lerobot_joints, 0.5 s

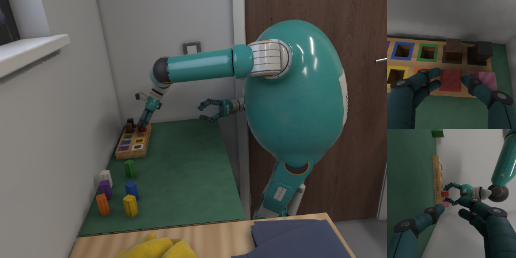R joints -12 12 -23 121 74 -20 -69, 367 -29 888, 75 66 2, -2 -1 100, 23, tips 0 -20 146, 12 19 147, -12 20 147. L joints 91 32 -92 76 -123 72 12, 618 108 867, 49 24 -84, 45 -89 1, 35, tips 0 26 146, 12 -26 146, -12 -26 147. Torso joints 482. Base. Camera -184 1209 1415, 40 -82 -41, -91 -40 -10
{"right_j1.pos": -12.4, "right_j2.pos": 11.5, "right_j3.pos": -22.9, "right_j4.pos": 121.5, "right_j5.pos": 73.5, "right_j6.pos": -20.2, "right_j7.pos": -69.1, "right_grip.pos": 18, "right_thumb_x.pos": 0.0, "right_thumb_y.pos": -20.5, "right_thumb_z.pos": 145.5, "right_index_x.pos": 11.5, "right_index_y.pos": 19.3, "right_index_z.pos": 146.7, "right_middle_x.pos": -11.5, "right_middle_y.pos": 19.5, "right_middle_z.pos": 147.0, "left_j1.pos": 91.0, "left_j2.pos": 31.8, "left_j3.pos": -92.3, "left_j4.pos": 76.2, "left_j5.pos": -123.1, "left_j6.pos": 71.8, "left_j7.pos": 11.6, "left_grip.pos": 27, "left_thumb_x.pos": 0.0, "left_thumb_y.pos": 25.9, "left_thumb_z.pos": 145.6, "left_index_x.pos": 11.5, "left_index_y.pos": -25.7, "left_index_z.pos": 146.4, "left_middle_x.pos": -11.5, "left_middle_y.pos": -25.8, "left_middle_z.pos": 146.5, "t1.pos": 482.0, "forward.pos": 0.0, "left.pos": 0.0, "turn_left.pos": 0.0}

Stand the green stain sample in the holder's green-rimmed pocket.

{"right_j1.pos": -12.4, "right_j2.pos": 11.5, "right_j3.pos": -22.9, "right_j4.pos": 121.5, "right_j5.pos": 73.4, "right_j6.pos": -20.3, "right_j7.pos": -69.0, "right_grip.pos": 18, "right_thumb_x.pos": 0.0, "right_thumb_y.pos": -21.0, "right_thumb_z.pos": 146.1, "right_index_x.pos": 11.5, "right_index_y.pos": 19.7, "right_index_z.pos": 146.8, "right_middle_x.pos": -11.5, "right_middle_y.pos": 19.8, "right_middle_z.pos": 147.0, "left_j1.pos": 90.9, "left_j2.pos": 32.1, "left_j3.pos": -92.4, "left_j4.pos": 76.4, "left_j5.pos": -123.2, "left_j6.pos": 71.8, "left_j7.pos": 11.6, "left_grip.pos": 30, "left_thumb_x.pos": 0.0, "left_thumb_y.pos": 27.4, "left_thumb_z.pos": 145.6, "left_index_x.pos": 11.5, "left_index_y.pos": -26.3, "left_index_z.pos": 146.3, "left_middle_x.pos": -11.5, "left_middle_y.pos": -26.5, "left_middle_z.pos": 146.5, "t1.pos": 482.0, "forward.pos": -0.3, "left.pos": 0.1, "turn_left.pos": 0.0}
